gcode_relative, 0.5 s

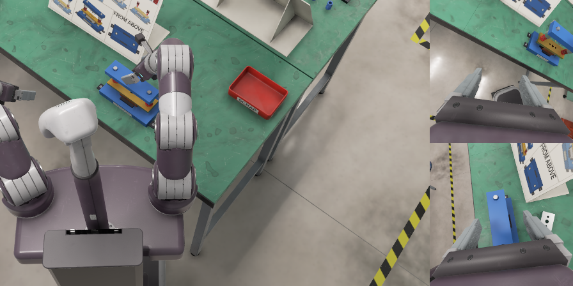R 526 -90 191, 36 43 -83, 77 -64 0, 91. L 454 270 172, 43 -40 -81, -44 -88 21, 82. Base. Camera -513 -107 1802, 43 -12 -89, -6 -99 11

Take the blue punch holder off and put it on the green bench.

T1 G91 G1 X-0.3 Y-0.8 Z-6.4 A-0.1 B0.2 C0.0 S94.0
T2 G91 G1 X67.3 Y-100.0 Z-9.0 A1.9 B-8.9 C-17.5 S78.0
